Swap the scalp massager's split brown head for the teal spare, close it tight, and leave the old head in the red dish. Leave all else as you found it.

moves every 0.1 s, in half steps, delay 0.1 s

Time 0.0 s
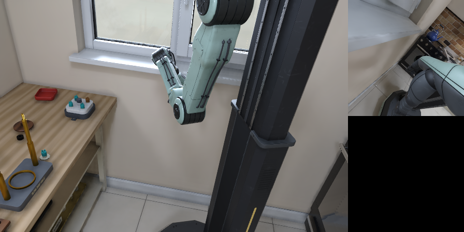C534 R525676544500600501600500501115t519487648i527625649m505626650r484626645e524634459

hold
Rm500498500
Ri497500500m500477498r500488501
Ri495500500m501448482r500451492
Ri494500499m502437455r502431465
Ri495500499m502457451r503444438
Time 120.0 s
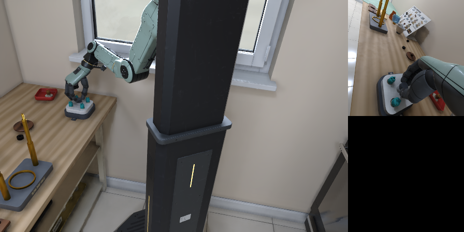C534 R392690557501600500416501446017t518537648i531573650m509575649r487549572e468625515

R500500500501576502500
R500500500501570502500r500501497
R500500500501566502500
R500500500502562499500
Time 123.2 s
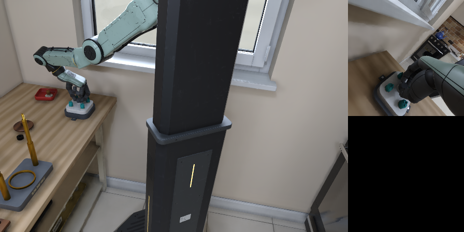C534 R392690557500600501599500512017t519537649i531572650m508573649r487552567e433605511

hold
hold
R500502500498500501500t503513497i498494498m500495498
R500502500497498502500t501505499i499497499m500498499
R500500500498486501500t499500500i501500500m500501500
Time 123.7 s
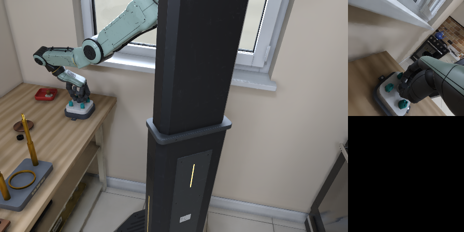C534 R392690557501600501599499511017t519537649i531572650m508573649r487552567e433604511

R500498500498472501500t499500500i500501500
R500498500498454501500t500500499i500501500m500501500
R500498500501440502500i500501500m500501500
R502498499501430502500t500499500i500503500m500503500
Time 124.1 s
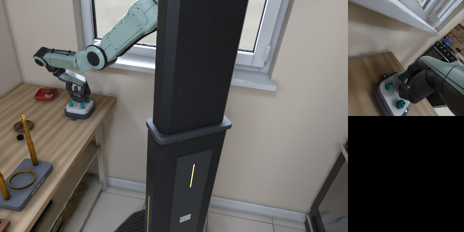C534 R392689557501600500593500537021t519534649i531574650m508574650r487552567e441614504

R500500500500424500500t500497500i500503500m500504500
R500500500501420502500i500503500
R499500498501418502500t500499500i500502500r500499503
R499502498501416502500t500501500i500502500r500498506
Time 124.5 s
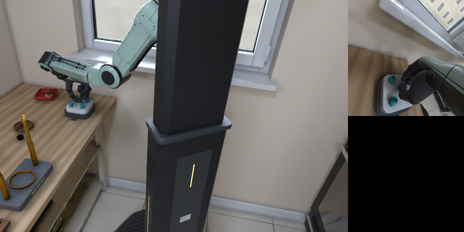C534 R392689557500600499564500577026t519532649i532577650m508578650r487552567e454624497

R500502500501416502500r500499506
R500500500501422502500i499501500r500499506
R500500500501426502500r500499506
R498500501501430502500m500501500r500498505
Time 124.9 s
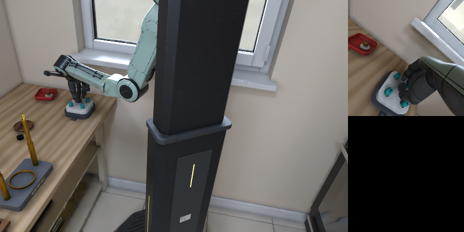C534 R392689557501600499508500600027t519533649i531579650m508579650r487550574e471633490

R498498501500436504500
R500498500500440504500
R500500500501442502500
R498498501501444502500
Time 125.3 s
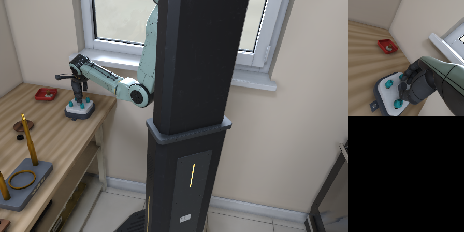C534 R392689557501600500459501591027t519533649i531579650m508579650r487548579e482636487

R498498501499446503500
R500500500499446503500
R500500500499446503500
R500498500499446503500
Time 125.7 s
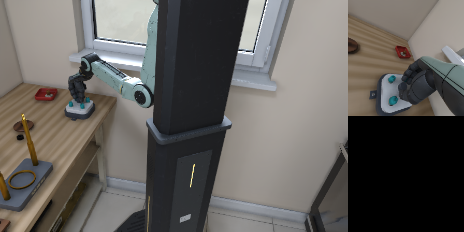C534 R392689557501600500425500566027t519533649i531579650m508579650r487548579e485636488

R499498503498444501500
R499500503500444500500
R498500501500444500500
R500500500498440501500
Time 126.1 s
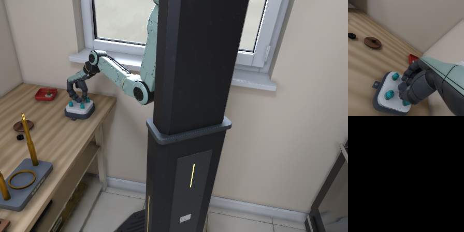C534 R392689557500600501404500529027t519533649i531579650m508579650r487548579e483635493

R501498502498436501500
R501498502497434499500
R498500501499430498500
R498502501499424498500
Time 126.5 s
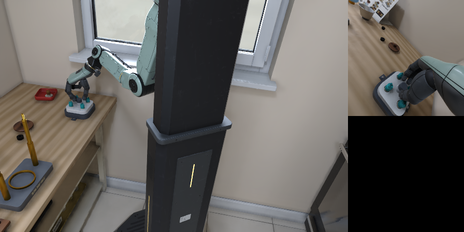C534 R392689557500600501403500474027t519533649i531579650m508579650r487548579e475630506

R498500501497422499500
R499500503497422499500
R501500502499424498500
R500500500499430498500
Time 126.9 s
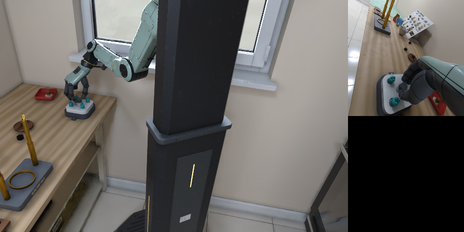C534 R392690557499600500435500424027t519533649i531579650m508579650r487548579e462619521

R499500498499440498500
R499500498499444498500
R500500500502450499500
R500498500502470499500
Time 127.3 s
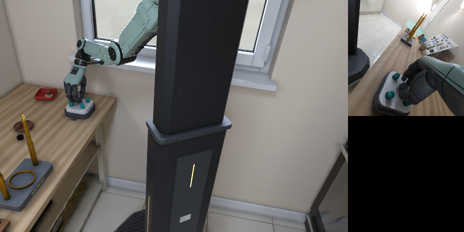C534 R392690557500600500472500404027t519533649i531579650m508579650r487548579e452609528

R502498499499490498500
hold
hold
R498500501t500502500i500499500m500499500
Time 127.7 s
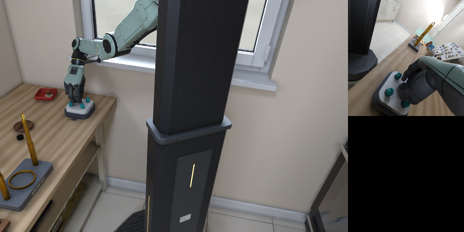C534 R392690557500600500485500401027t519533649i531579650m508579650r487548579e448605530

R496502500500502500500t500505500i500496500m500495500
R497502499500504500500
R500500500500506500500t500499500i500496500m500495500
R502500499500510500500t500499500i500496500m500495500
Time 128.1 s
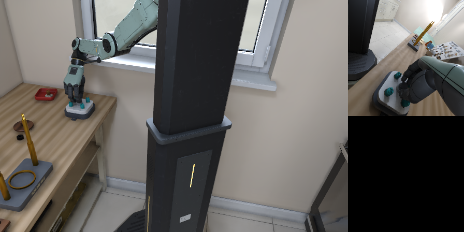C534 R391690557500600500483500401021t519535649i531576650m508576650r487548579e448605530

R502500499500516500500i500501500m500495500
R500500500500526500500t501505499i500499499m500499499
R501502502500538500500t501511498i499497499m500498498r500500498
R503502501500554500500t502516496i499493498m500495497r500500496
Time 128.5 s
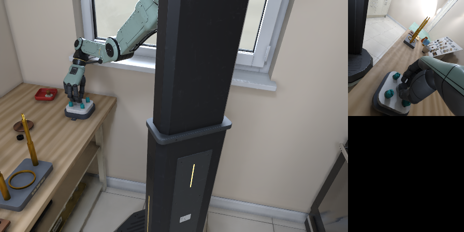C534 R391690557500600500471500404020t519534649i531575650m508572650r487548579e452609528

R502500499501566502500t502515496m500494497
R501500497501574502500t502515496i499492498m500492497r500500497
R499500498500580500500t502514496r500500497
R499500498500582500500r500500497
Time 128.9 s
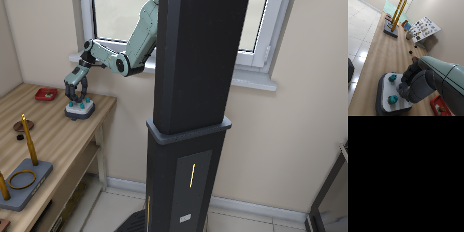C534 R391690557501600500424500435017t519537649i531574650m508573649r487548575e468625515

R502500499501578502500t503515496r500501497
R502500499501576502500r500501497
R499500498501570502500
R499500498503564501500r500501497
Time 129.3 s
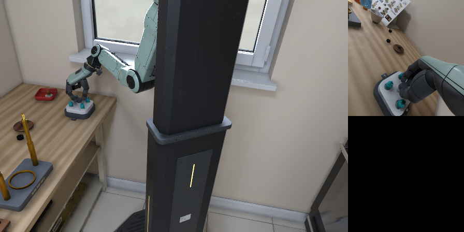C534 R391690557501600499402501482017t519537649i531573650m508573649r487549571e477631504

R499500498503562501500
R499500498501560502500
R499500498501556502500r500502499
R499500498502554499500
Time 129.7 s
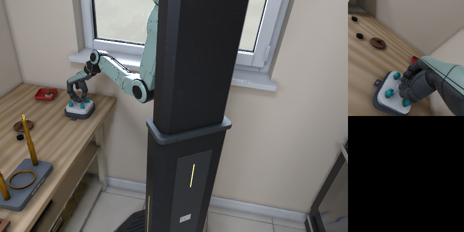C534 R391690557500600499405500530017t519537649i531573650m508572649r487550568e483635493

R499500498502552499500
R499500498502552499500
R500500500502554499500
R500500500502554499500
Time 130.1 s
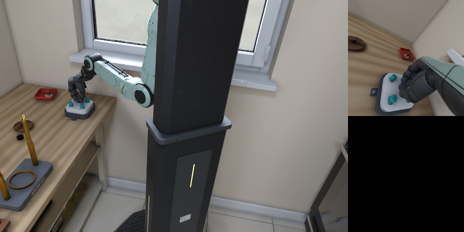C534 R391690557500600499424500565017t519537649i531573650m508572649r487552567e485636488

R499500498502552499500
R499500498502554499500
R497500499500558500500
R497500499500560500500
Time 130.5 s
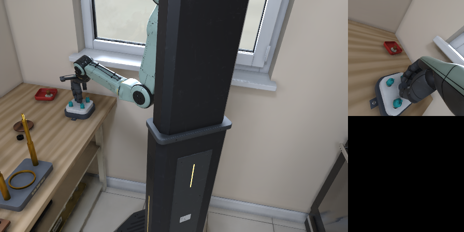C534 R392690557500600500457500591017t519537649i531574650m508572649r487552567e482636487

R500500500501564497500
R498500501501570497500
R497500499501574497500
R497500499499578498500
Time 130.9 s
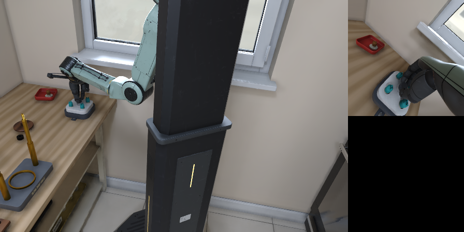C534 R392690557499600500506500600017t519537649i531573650m508572649r487552567e472633490

R498500501499582498500
R498500501499582498500
R498500501498580497500t503515496m499494498
R498500501498578497500
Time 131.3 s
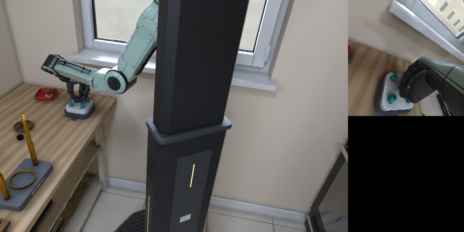C534 R391690557499600501569500573017t519537649i531573650m508572649r487552567e450622498

R500498500499570498500
R500498500499562498500
R500500500497558499500
R501500502497548499500
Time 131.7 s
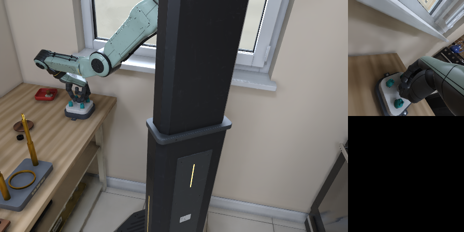C534 R391690557500600501596500529017t519537649i531574650m507572650r487552567e436609508

R501498502497526499500
hold
hold
R500500500500502500500t502510497i499495498m500496498
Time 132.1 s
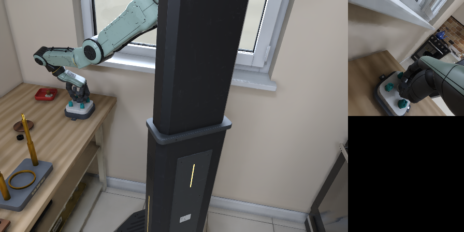C534 R391690557500600500599500512017t519537649i531573650m507572650r487552567e433604511

R500498500t500502500i500499500m500499500
R500498500500488500500t500499500i500501500m500501500
R500498500499472498500
R500496500500456500500t500500499i500501500m500501500
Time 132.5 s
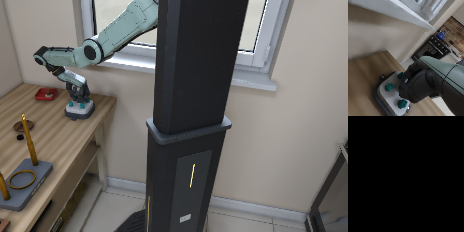C534 R391690557500600500599500515019t519535649i531575650m507573650r487552567e434605510

R500496500500444500500t500499500i500501500m500501500
R502498499500436500500t500496500i500504500m500503500
R502500499501430502500i500503500m500504500
R502500499501426502500t500499500r500499501
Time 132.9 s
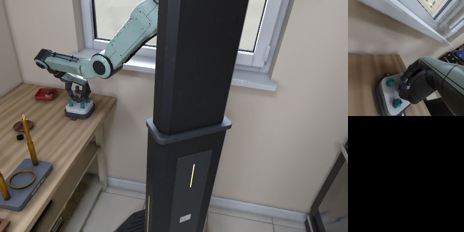C534 R391689557500600499585500553023t520534649i531577650m507575650r487552567e444617502

R500500500502422499500m500502500r500498506
R500500500502418499500m501501500r500497508
R502502499501418502500r500498508
R502502499501422502500r500499506
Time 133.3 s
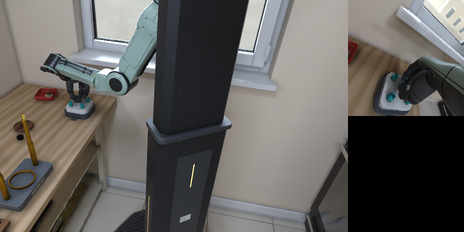C534 R391689557501600500540500592027t520532649i531579650m507579650r487550573e461629493

R500502500501426502500
R500500500499430503500r500500502
R500500500499436503500
R500502500501442502500
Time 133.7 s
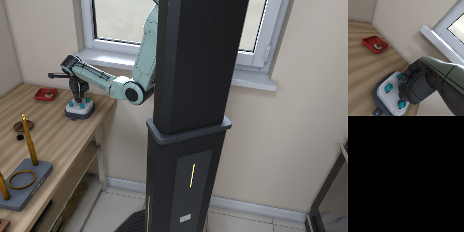C534 R391689557501600500484500599027t520532649i531579650m508579650r487549579e476634489

R500502500501442502500
R500502500499444503500
R500500500499446503500
R500500500498446501500
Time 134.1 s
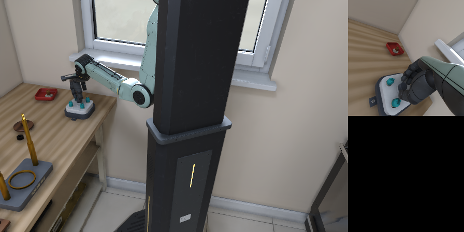C534 R391689557501600501438500579027t520532649i531579650m508579650r487549579e485636487

R500500500498446501500
R501500502498446501500
R501500502498446501500
R500500500498446501500
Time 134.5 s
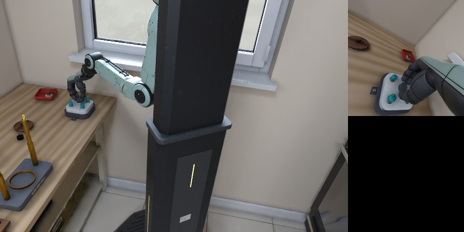C534 R392689557501600500412500547027t520532649i531579650m508579650r487549579e484636491

R500502500498446501500
R500502500500440500500
R498500501500436500500
R499500503497434499500
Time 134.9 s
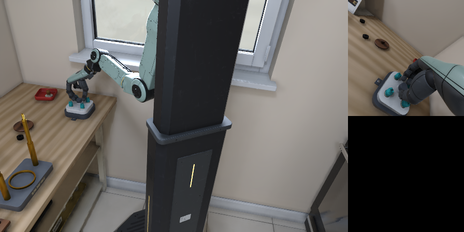C534 R391689557500600501400500504027t520532649i531579650m508579650r487549579e480633499

R501500502497430499500
R500500500499426498500
R500502500499424498500
R500502500499422498500
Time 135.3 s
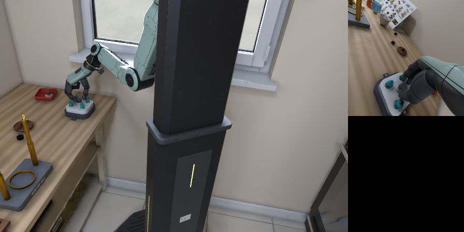C534 R391689557500600501413500451027t520532649i531579650m508579650r487549579e470626512

R500502500499422498500
R500500500498428497500
R500500500498436497500
R500500500499442498500
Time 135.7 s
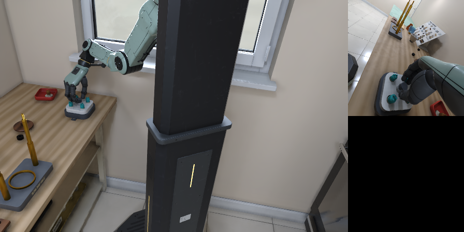C534 R391690557499600500453500412027t520532649i531579650m508579650r487549579e456614525

R500500500499446498500
R500498500499464498500
R499498498500486500500
R502500499
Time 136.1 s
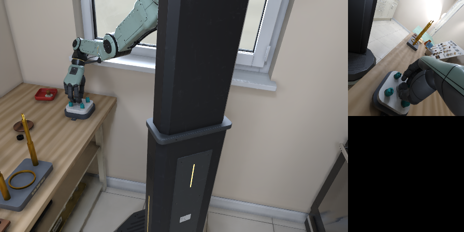C534 R391690557500600500484500401027t520532649i531579650m508579650r487549579e448605531

R503498501502500499500
hold
hold
R499502498t500502500i500499500m500498500
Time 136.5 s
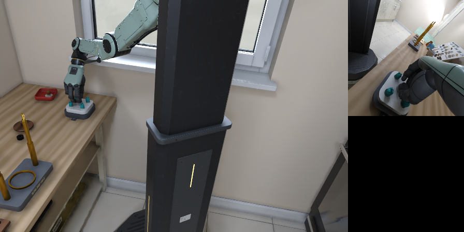C534 R391690557500600500485500401027t520532649i531579650m508579650r487549579e448605530

R499502498500502500500t500505500i500495500m500495500
R500502500500504500500t500505500m500494500
R502502499500506500500t500500499i500494500m500494500
R501500497500510500500t500499500i500494500m500499500
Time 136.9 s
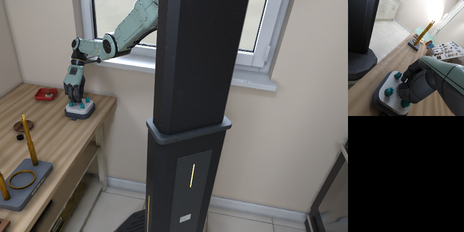C534 R391690557500600501483500401020t520535649i531574650m508574650r487549579e448606530

R502500499500516500500i500494500
R501500502500526500500t501507499i499499499m500497498
R501502502498538501500t502516496i498496498m500492497r500500497
R500502500500554500500t502523493i498492496m499489495
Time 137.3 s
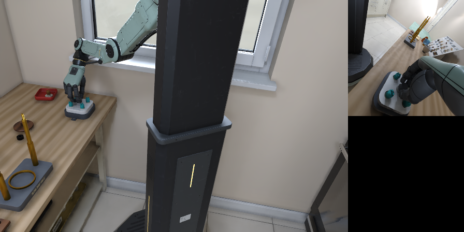C534 R391690557500600500471501404019t519533649i531571651m508573650r487549579e452610527

R500500500500566500500r500500496
R500500500501574502500i498490496m499489495r500500497
R499500498501580502500r500500497
R502500499501582502500m500489496r500500497
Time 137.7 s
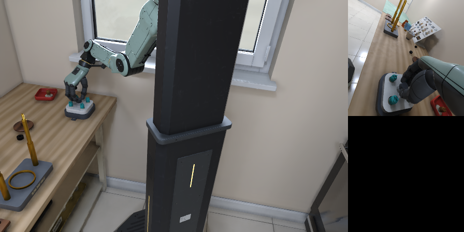C534 R391690557501600500430501429016t519536648i531571650m508572650r487549575e464622518

R500500500501578502500
R500500500501576502500r500501497
R500500500501570502500
R502500499500564500500t503521494r500501497
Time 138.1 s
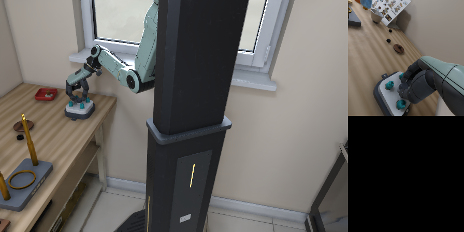C534 R391690557500600500401500489016t519536648i531571649m508572650r487549571e479633500

R502500499502562499500
R502500499503560501500r500501498
R502500499503556501500
R501500497502552499500
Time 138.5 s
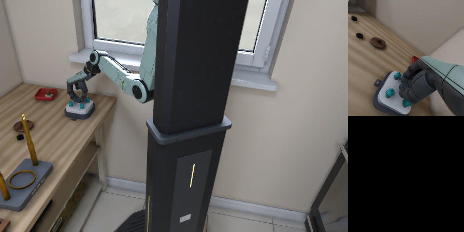C534 R391690557500600500405500530016t519537648i531572650m508573650r487550568e483635493

R499500498500552500500
R500500500500554500500
R502500499502554499500
R501500497502552499500
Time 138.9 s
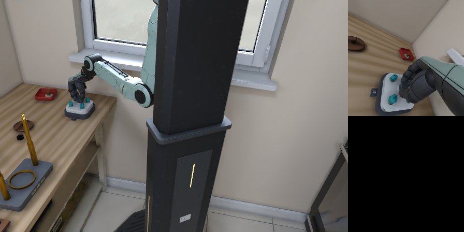C534 R391690557499600499425500566016t520537648i531572650m508573650r487551568e485636488

R501500497502552499500
R500500500501556497500
R500500500499558498500
R499500498499560498500
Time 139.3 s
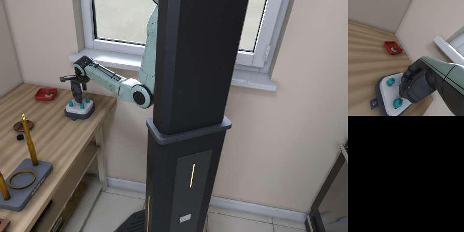C534 R391690557499600500458500591016t520537648i531572650m508573650r487551568e482636487

R501500497501564497500
R501500497501570497500
R499500498499574498500
R499500498499578498500
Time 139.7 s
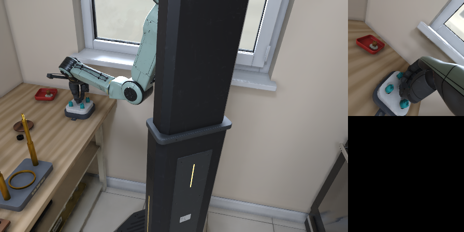C534 R391691557499600500514500599016t520537648i531572650m508573650r487551568e468632491

R501500497499582498500
R501500497499580498500
R501500497498578497500
R501498497498576497500
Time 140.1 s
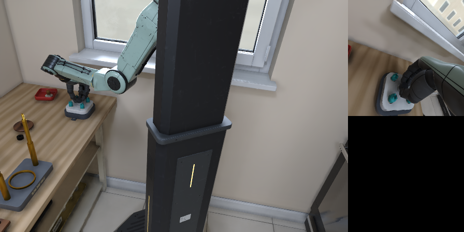C534 R391691557499600501568500573016t518537648i531572650m508573650r487551568e450622498

R502498499499568498500t505519494i498490497m499487494r500501500
R502498499497560499500
R502498496497556499500
R502498496497550499500t509519494i498492497m499486494
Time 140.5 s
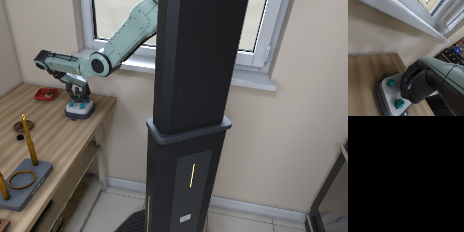C534 R391690558500600501595500531015t514537648i531570649m508574651r487552568e437609508

R501500497497532499500
R499498498
R499498498498504501500t511520494i497490497m499489495
hold
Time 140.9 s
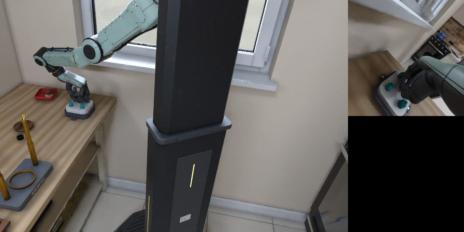C534 R391691557500600500599500513015t514537648i532572650m508571650r487552568e433604511

hold
R500498500500502500500t509515496i498491497m500492497
Rt503505499i499497499m500497499
Rt500499500i500500499m500501500
Ri500501500
R500500500500500500500m500501500
R500500500500498500500t501499500i500501500
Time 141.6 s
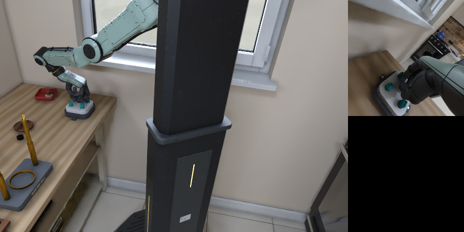C534 R391690557500600500599500512019t514536648i532574650m508573650r487552568e432603511

R500496500500492500500t501497500i500503500m500503500
R500492500500484500500t502493500i499508499m500509499r500499503
R500486500500472500500t503491500i499510499m500512499r500499506
R502482499500460500500t503495501i499507500m500508500r500499506
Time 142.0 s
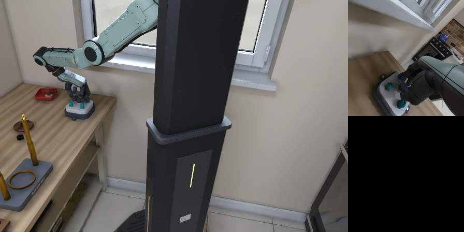C534 R391689557500600500598500521030t516531648i531580650m508580649r487551570e436609508

R502478499500452500500t503499501r500499506
R502476499501446502500r500498505
R502474499501442502500r500498504
R503472498503440501500r500499503
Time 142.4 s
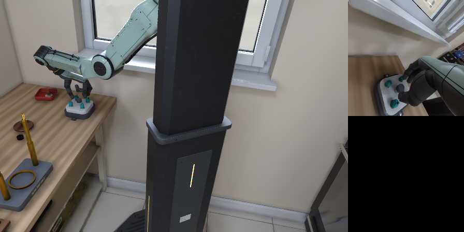C534 R391685557500600500586500551038t519528649i531585650m508585650r487549577e445618502

R511472491511456507500
R522474482518476514500
R528474477522486519500
R536474475525494525500
